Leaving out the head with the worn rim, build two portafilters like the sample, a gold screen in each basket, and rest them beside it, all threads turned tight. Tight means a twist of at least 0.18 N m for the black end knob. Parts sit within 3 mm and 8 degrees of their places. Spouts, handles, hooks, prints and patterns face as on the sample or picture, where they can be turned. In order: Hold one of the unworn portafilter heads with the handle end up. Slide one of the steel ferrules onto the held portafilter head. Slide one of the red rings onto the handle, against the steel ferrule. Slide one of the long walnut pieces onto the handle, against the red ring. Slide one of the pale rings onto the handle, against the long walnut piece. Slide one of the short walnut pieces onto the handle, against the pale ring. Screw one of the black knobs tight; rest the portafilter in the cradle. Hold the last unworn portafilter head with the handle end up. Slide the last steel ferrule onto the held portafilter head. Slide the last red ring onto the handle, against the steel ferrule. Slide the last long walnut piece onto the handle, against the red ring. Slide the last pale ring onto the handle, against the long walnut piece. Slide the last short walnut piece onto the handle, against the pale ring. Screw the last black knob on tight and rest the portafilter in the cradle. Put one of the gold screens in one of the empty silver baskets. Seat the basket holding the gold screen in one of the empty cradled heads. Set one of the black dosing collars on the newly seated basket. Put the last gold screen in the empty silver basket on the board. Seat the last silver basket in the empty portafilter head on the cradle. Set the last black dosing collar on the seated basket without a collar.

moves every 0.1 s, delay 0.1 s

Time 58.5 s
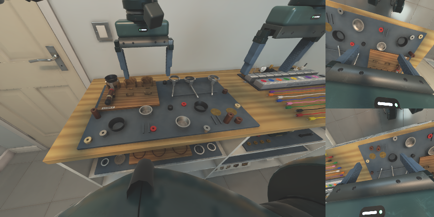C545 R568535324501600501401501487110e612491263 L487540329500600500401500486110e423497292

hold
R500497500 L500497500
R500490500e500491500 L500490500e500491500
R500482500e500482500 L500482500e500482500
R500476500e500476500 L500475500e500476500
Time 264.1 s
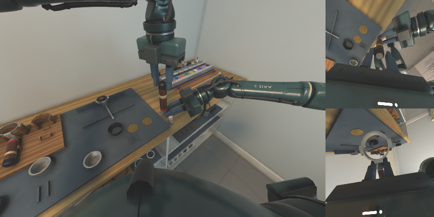C545 R500579327411544488513500401020e612539296 L498548326504600502589497454034e428496293

L500499500500493500500
L500500500500512500500
L500500500501527500500
L500500499502541501500
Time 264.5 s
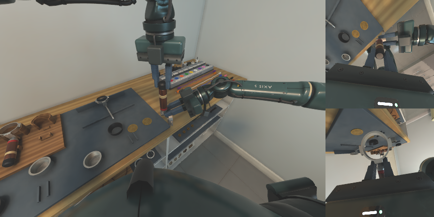C545 R500579327411544488513500401020e612539296 L498548326504600502594497465025e428494292

L500500499502551501500
L500500500502555501500
L500500500502556501500
L499500500502556501500e498511506
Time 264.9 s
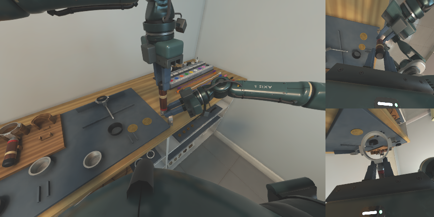C545 R500579327411544488513500401020e612539296 L498548326504600502552499414025e427499295

L500500500502556501500
L500500500503556501500
L500500500503556501500
L500500500503556501500
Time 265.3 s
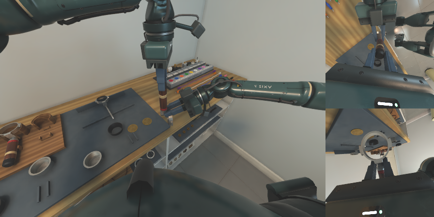C545 R500579327411544488513500401020e612539296 L498548326504600502474503404025e427505298

L500500500502556501500
L500500500503556501500e500508503
L500500500503554501500
L500499500502547501500
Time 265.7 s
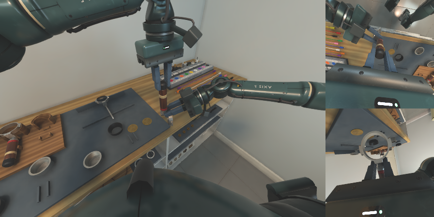C545 R500579327411544488513500401020e612539296 L498548326504600501412504452025e427509300

L500500500502538500500
L500500500502532500500
L500500500502529500500
L500499500501528501500
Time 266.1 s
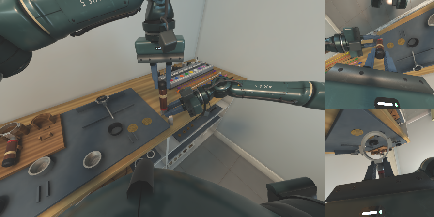C545 R501578327411544488513500401020e612539296 L498548326504600502400504509025e427512301

L500500500501528501500
L500500500501528500500
L500500500501527500500
L500499500501518500500
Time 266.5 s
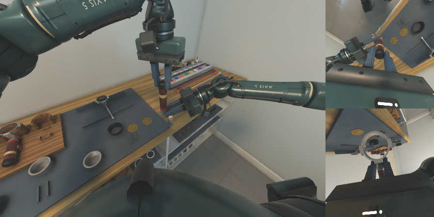C545 R500578327411544489512500401020e613539296 L498548326504600501412503546025e427514302

R500500499500498500500
hold
hold
hold
